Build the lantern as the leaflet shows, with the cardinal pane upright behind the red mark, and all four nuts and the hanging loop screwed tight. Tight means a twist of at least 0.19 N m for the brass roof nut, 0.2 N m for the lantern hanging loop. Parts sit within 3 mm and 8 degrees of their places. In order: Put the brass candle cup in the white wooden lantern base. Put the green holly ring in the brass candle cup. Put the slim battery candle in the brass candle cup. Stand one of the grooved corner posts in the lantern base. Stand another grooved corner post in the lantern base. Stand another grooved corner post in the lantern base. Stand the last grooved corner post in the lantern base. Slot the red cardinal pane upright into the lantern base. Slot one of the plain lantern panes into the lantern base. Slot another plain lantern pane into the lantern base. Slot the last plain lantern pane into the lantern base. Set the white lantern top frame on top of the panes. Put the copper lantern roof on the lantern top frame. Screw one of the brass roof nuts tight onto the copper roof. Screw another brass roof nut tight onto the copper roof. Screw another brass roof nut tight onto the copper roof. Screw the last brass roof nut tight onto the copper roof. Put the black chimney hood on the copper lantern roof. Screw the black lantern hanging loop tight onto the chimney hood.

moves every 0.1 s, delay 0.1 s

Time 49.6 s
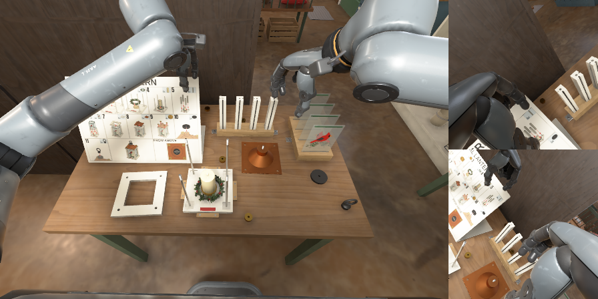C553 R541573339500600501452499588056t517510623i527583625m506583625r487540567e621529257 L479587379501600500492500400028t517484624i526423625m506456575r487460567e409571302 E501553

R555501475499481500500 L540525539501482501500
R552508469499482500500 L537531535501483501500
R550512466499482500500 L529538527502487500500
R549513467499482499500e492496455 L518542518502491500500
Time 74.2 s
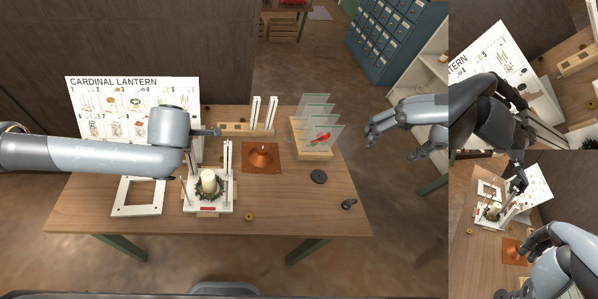C553 R584582313500600501415500552056t517510623i527583625m506583625r487540567e617521217 L472618345499600503522503402009t517472623i525439625m506455564r486457556e391556292 E501553

L501499500500500500500
L501500500500505500500
L500501500500507500500
L500501500500507500500
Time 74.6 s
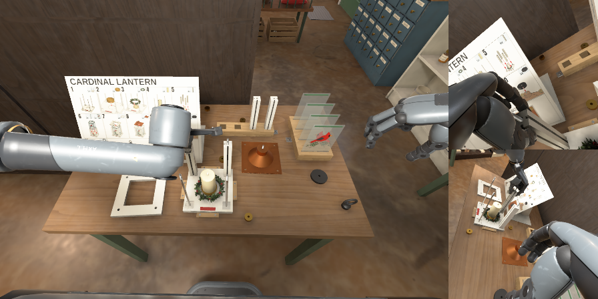C553 R584582313500600501415500552056t517510623i527583625m506583625r487540567e617521217 L472618345500600502520502402009t517472623i525439625m506455564r486457556e391556291 E501553

L501501500500506500500
L501501500500504500500
L500501500500500500500
L500502500500497500500
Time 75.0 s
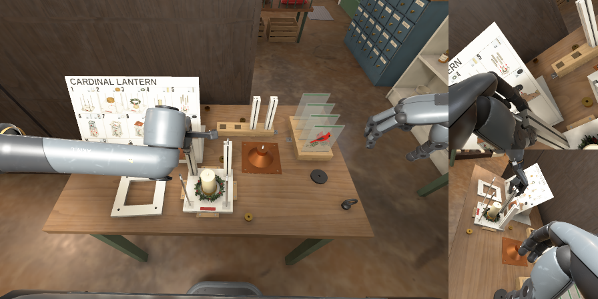C553 R584582313500600501415500552056t517510623i527583625m506583625r487540567e617521217 L472619345499600502512503401009t517472623i525439625m506455564r486457556e390555290 E501553

L501502500500496500500
L501501500500496500500
hold
hold
